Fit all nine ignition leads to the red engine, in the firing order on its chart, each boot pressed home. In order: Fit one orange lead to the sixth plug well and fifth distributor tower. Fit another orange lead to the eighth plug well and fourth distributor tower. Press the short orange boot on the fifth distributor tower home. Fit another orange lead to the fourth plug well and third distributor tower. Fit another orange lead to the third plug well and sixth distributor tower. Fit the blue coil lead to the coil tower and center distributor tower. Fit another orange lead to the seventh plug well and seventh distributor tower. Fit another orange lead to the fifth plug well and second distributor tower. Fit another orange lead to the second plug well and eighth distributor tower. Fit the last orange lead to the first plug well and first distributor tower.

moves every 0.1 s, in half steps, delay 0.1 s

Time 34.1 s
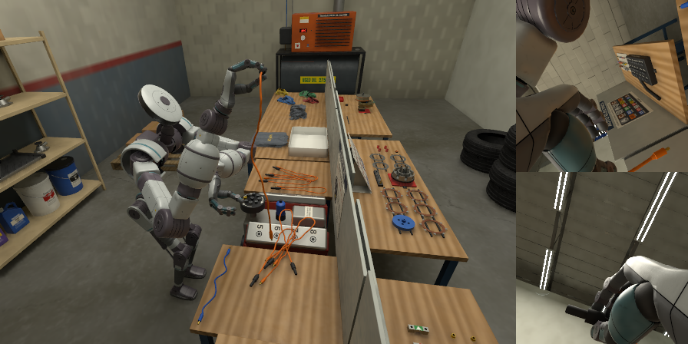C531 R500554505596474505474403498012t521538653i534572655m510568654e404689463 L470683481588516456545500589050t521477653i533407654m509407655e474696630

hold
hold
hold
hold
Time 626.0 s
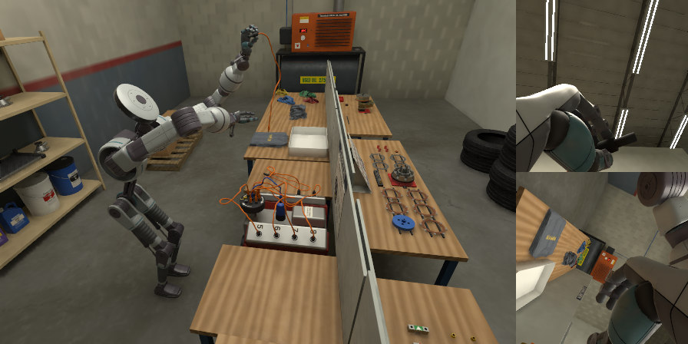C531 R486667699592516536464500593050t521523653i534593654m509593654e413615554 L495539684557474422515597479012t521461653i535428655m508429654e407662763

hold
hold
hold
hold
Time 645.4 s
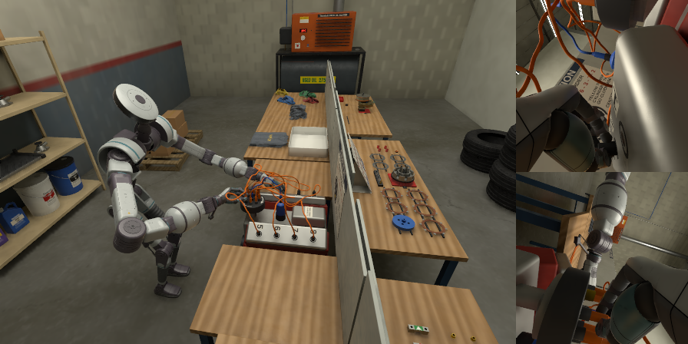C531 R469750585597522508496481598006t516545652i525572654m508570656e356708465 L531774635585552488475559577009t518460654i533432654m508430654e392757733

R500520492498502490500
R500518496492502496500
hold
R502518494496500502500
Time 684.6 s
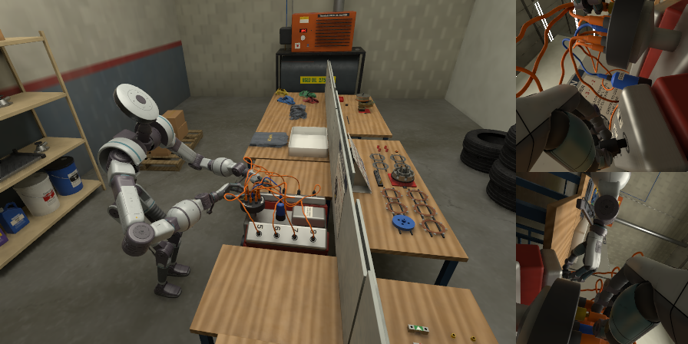C531 R467747593598518497508475597008t520543653i535570655m510573655e360716470 L507770643584553488476555580012t521459653i534426654m509428654e367769738

Rt506540482i495479491m498480490 L500512494t505460482i496519492m498518491
R500508498t508549474i494474488m497475486 L500514492t507450474i495524489m498522488
R500512496t509550473i494474487 L498516492i495524489m499523488
R502514496 L500518492
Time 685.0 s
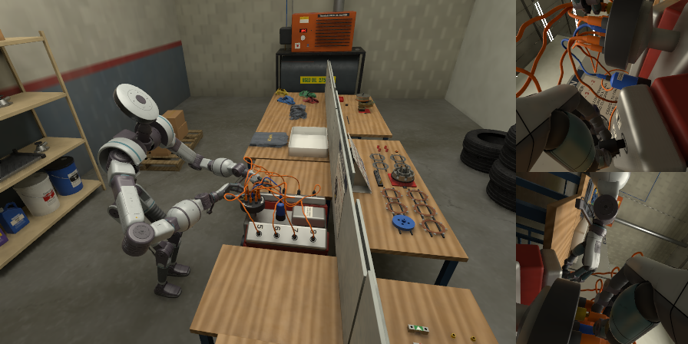C531 R467748593598517497508475597007t519544653i533570655m511573655e360717470 L507771642584553488476555580010t519458653i532427654m507428653e366769737

R502516494i495473487m496474486 L500520490i498525489
R502518494e500500500 L502520490
R502520494 L502522488
R504522494 L504524488
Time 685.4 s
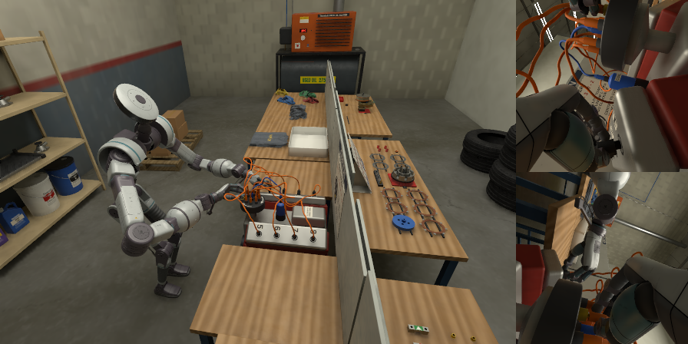C531 R467748593599517497507475597006t519545653i534570655m510573655e360717471 L506773641584553488477555580009t517458653i532428654m502428654e366770736

R502522492 L504524488
R502522492
R502524492
L506514494
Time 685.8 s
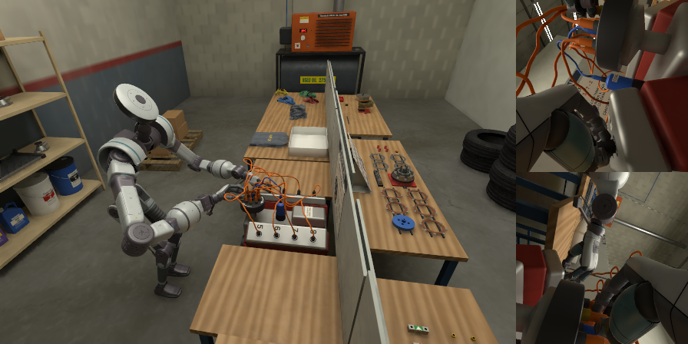C531 R467749593599516497507475596006t518545653i534570655m510573655e360718471 L506774640584553488477555580009t517457652i532428654m502428654e366771735

hold
hold
R502524488508502504500 L506508496
R500526486512502502500 L506506498
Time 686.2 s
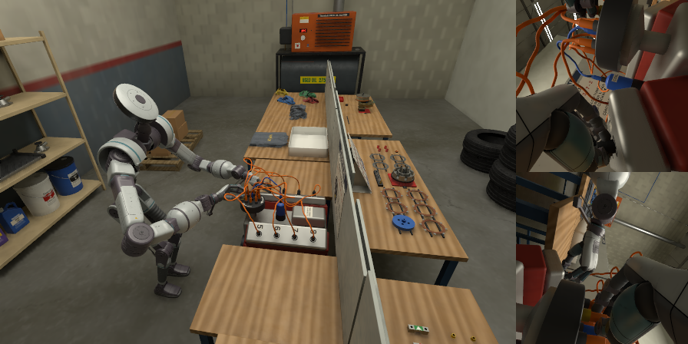C531 R467749593599516497507473596006t518546652i534570655m510574656e359719471 L506775640584553488476555580009t517457652i532428654m502428654e366771735

R496528488506502494500
R492528490496502488500 L504506496
R494526496486502494500 L504510494
R496524500480502501500 L504514492
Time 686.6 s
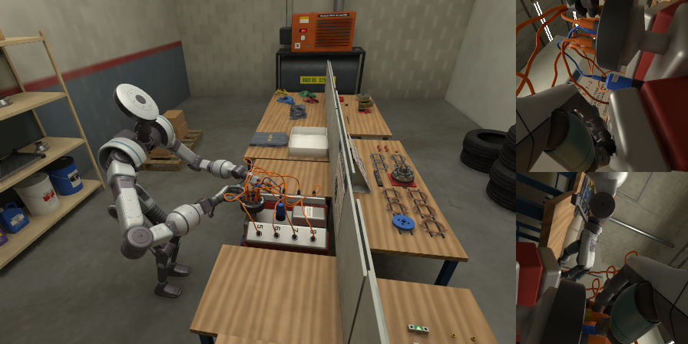C531 R467750593600509497506472596006t517547652i534571655m510575656e357723472 L506775640584553488476555580009t517457653i532428654m502428654e366771735

R502520502482502513500 L502516490
R506518500485502522500t511548474i494472487m497471484 L502520490
R510518496495500526500
R512518492507500524500e512472494
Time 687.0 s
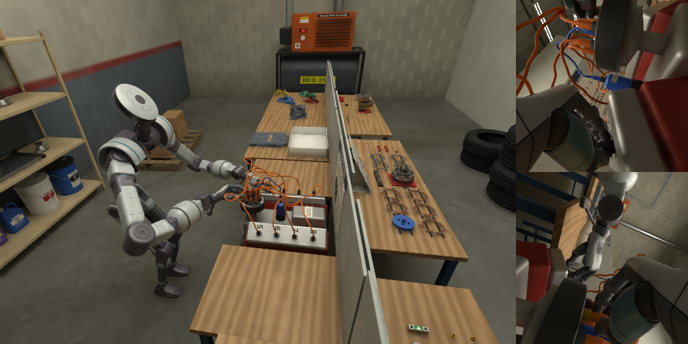C531 R467750594598518496508481598006t517546653i534570655m509574656e362716471 L506775640584552488477555580008t516457652i532429653m502428654e365771734

R510520486515500517500e492500496
R509524482518502507500e474526497
R503526484512502494500e470540503
R498526488504502488500
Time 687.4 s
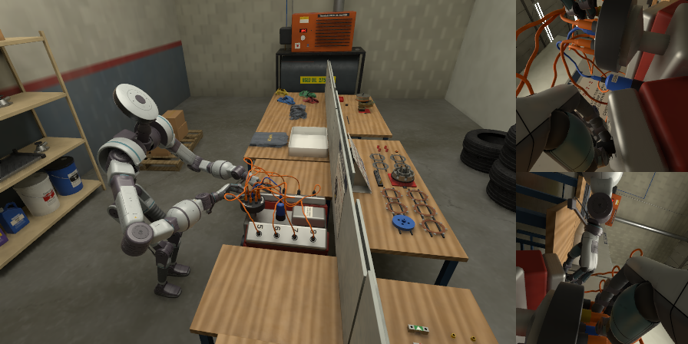C531 R467750593598522498508471595006t516547652i534570655m509575656e359719470 L505775640584552488477555580008t516457652i532429653m502428654e365771734

R500526492494502492500
R502524494490502500500
R502522494492502504500
hold
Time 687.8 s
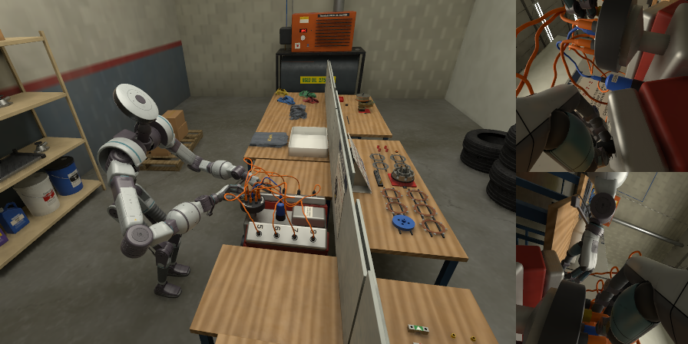C531 R467750593599517497507474596006t516547652i534571655m509575656e358720471 L505775640584552488477555580008t516457652i532429653m502428654e365771734

hold
R500514496 L504510494
R500506500 L502504496
R500500500 L502500500
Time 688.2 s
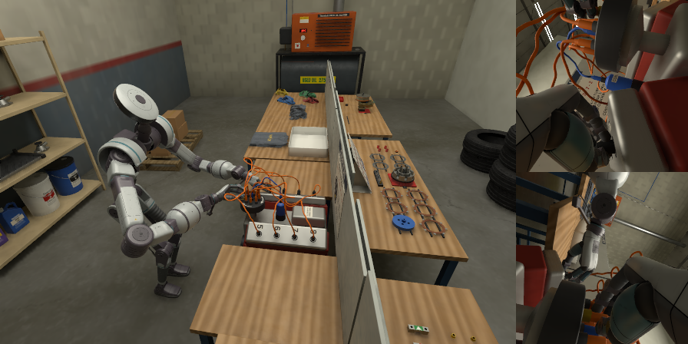C531 R467750593598517497508474596006t517546652i534570655m509574656e359720471 L506775640584553488476555580008t516457652i532429653m502428654e365771735

R498494498 L502494502
R498494498
hold
hold
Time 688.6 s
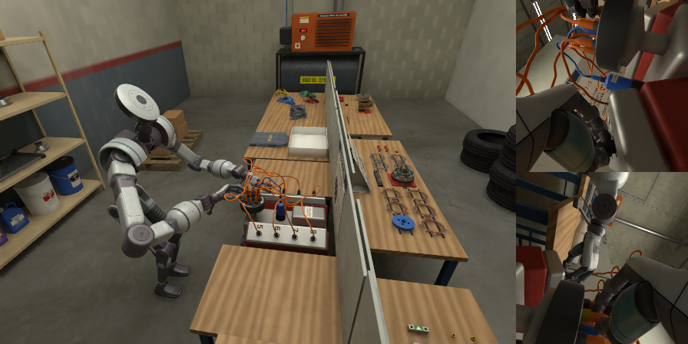C531 R467749593598519497508475596006t518546653i534570655m510574656e359719471 L506775640583554488476555580008t517458653i532429653m503428654e366770736

R498498498t510548475 L500498500t511452476i497522490
R496500498t508536484i496480491m498479489 L498500500t508464484i498514494m505516491
R482496499t505511495i498496496m499493495 L484492503t505491496i500498499m506501497
R464490503t503493500i500508499m499504498 L470484509t504510500i501487501m505489500
R448484504500496500500t503491500i500509499m499505498 L459478517t502514501i502484502m501487500
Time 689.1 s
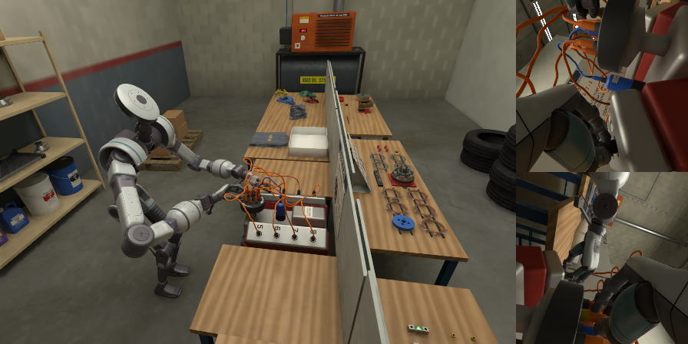C531 R464748594598518497508475596004t520548651i534570653m509574654e358718470 L503773641584553488476555580007t521453650i532427653m508424653e363771737

R446480502500492500500t501487502i500511502m500507500e471482479 L463476527t500518503m501488501
R450480500500482500500t500493501i499504501m500503501e461474473 L477476543t500508501i501495500m501495501
R454480498500472500500t500498501e449474470 L492480556t500502500
R458484497500470500500e447482472 L506478570i500501500m500501500
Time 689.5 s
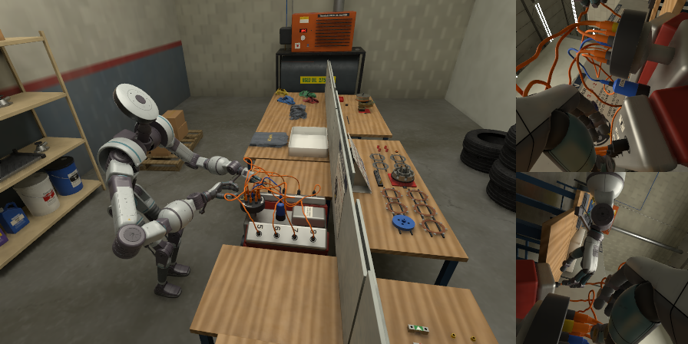C531 R453744594598518508496475597023t521536653i533580655m509580655e349714465 L498768649584553488476555580035t521470653i534414654m509414654e358766745

R464484499500474500500t500501500 L515474577
R480490499500484500500 L525472587
L535468597
R502502502 L537466601
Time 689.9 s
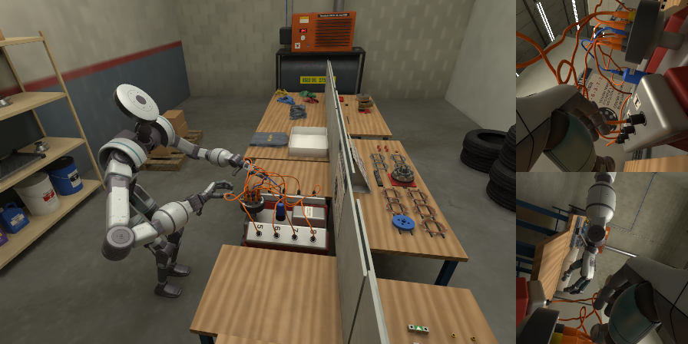C531 R448741594596518520484475596022t521537653i533579655m509579655e343713462 L502761667584553488476555580035t521470653i534415655m509414654e361750762

L533462601
L521450595
L511442588
L504446574
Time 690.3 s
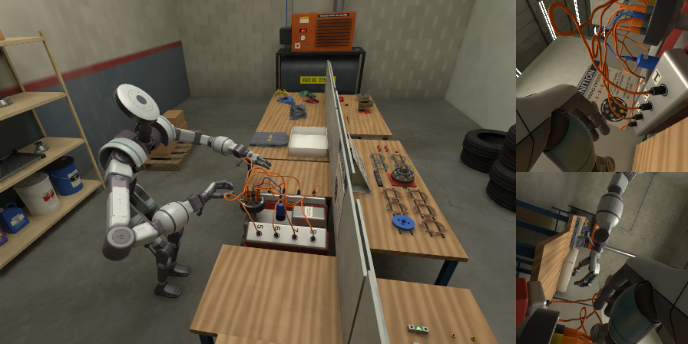C531 R448741595596518520484475596022t521537653i533579655m509579655e343713462 L507752685584553488476555580035t521470653i534415655m509414654e363731775

L502456558
L501476532
hold
hold
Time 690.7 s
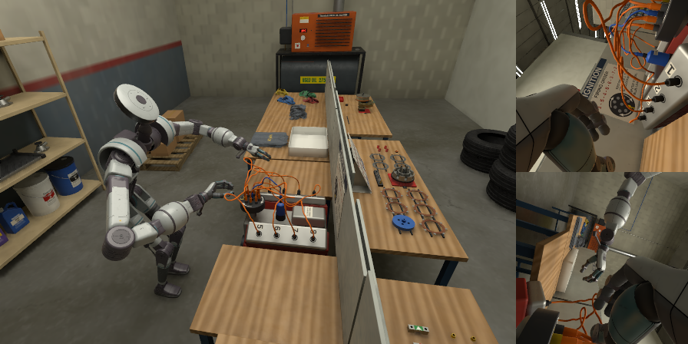C531 R448741595596518520484475596022t521537653i533579655m509579655e343713462 L507745695584553488476555580035t521470653i534415655m509414654e363712783

hold
hold
hold
B496500500
B484500500
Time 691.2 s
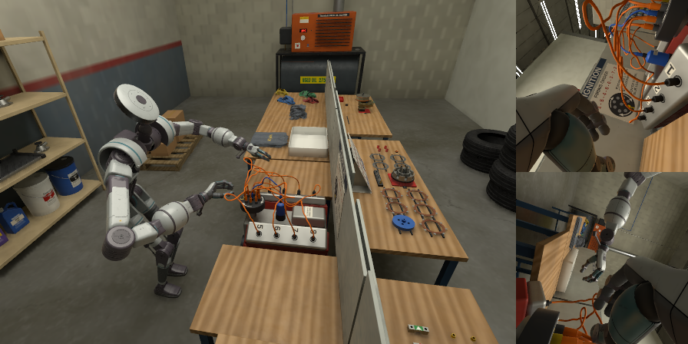C531 R448742595596518520485475596022t521537653i533579655m509579655e343713462 L507745695584553488476555580035t521470653i534415655m509414654e362712783

B469500500
B454501501
B446501501
B444501501
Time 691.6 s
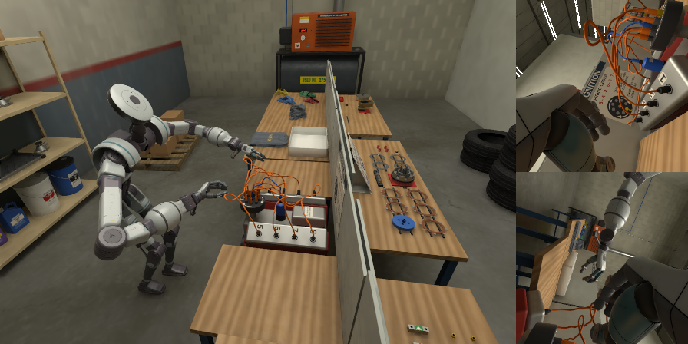C531 R431741598596518521484475595022t521537653i533579655m509579655e326713465 L490745698584553488476555580035t521470653i534415655m509414654e345712786

B449501500
B461501500
B477500500
hold
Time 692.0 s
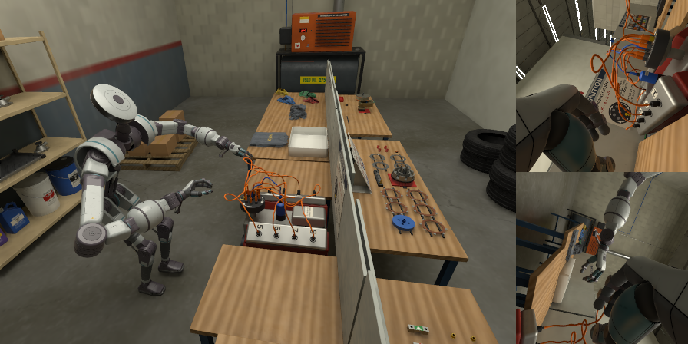C531 R412741601596517520484475596022t521537653i533579655m509579655e309713468 L472744701584553488476555580035t521470653i534415655m509414654e328713789

hold
hold
hold
hold
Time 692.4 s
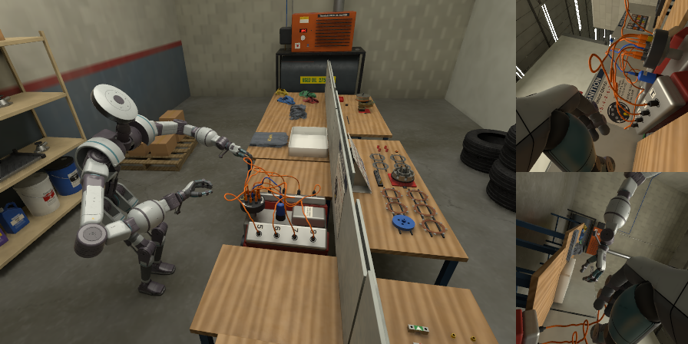C531 R415742600596518521484475595022t521537653i533579655m509579655e310713468 L474745701584554489476555580035t521470653i534415655m509414654e328713789

hold
hold
hold
hold
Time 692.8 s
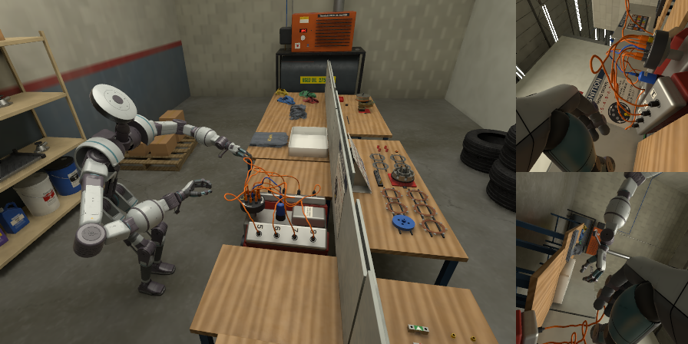C531 R414741600596518521484475595022t521537653i533579655m509579655e310713468 L473745701584553489476555580035t521470653i534415655m509414654e328713789

hold
hold
hold
hold
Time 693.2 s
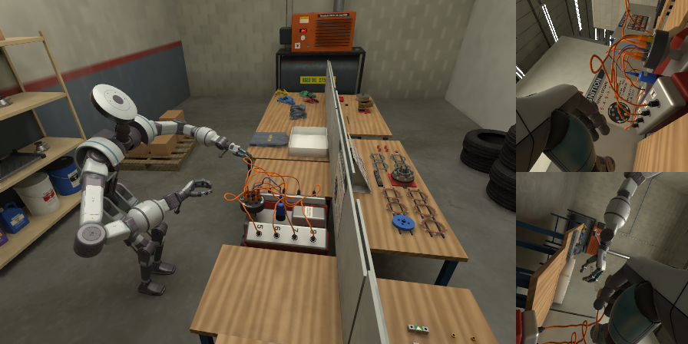C531 R414741600596518521484475595022t521537653i533579655m509579655e310713468 L473745701584553489476555580035t521470653i534415655m509414654e328713789

hold
hold
hold
hold
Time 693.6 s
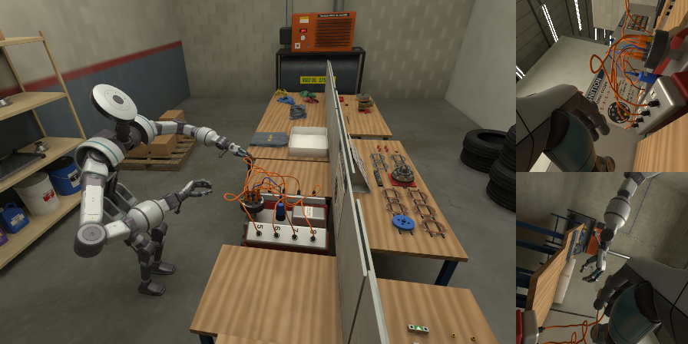C531 R414741600596518521484475595022t521537653i533579655m509579655e310713468 L473745701584553489476555580035t521470653i534415655m509414654e328713789

hold
hold
hold
hold
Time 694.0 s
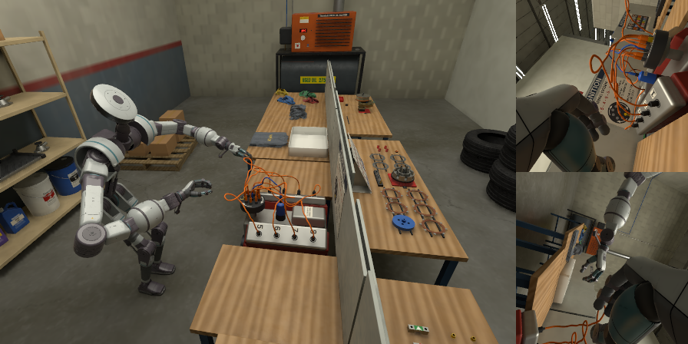C531 R414741600596518521484475595022t521537653i533579655m509579655e310713468 L473745701584553489476555580035t521470653i534415655m509414654e328713789

hold
hold
hold
hold
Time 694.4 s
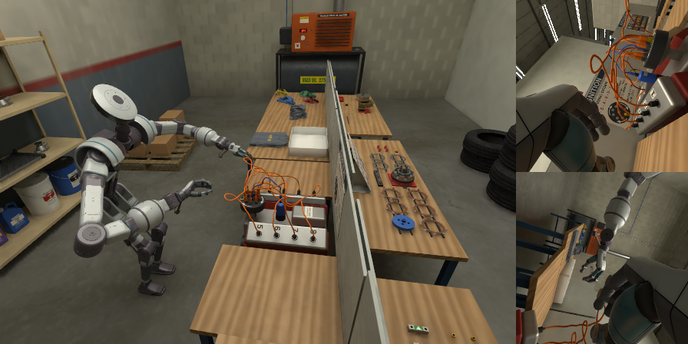C531 R414741600596518521484475595022t521537653i533579655m509579655e310713468 L473745701584553489476555580035t521470653i534415655m509414654e328713789

done
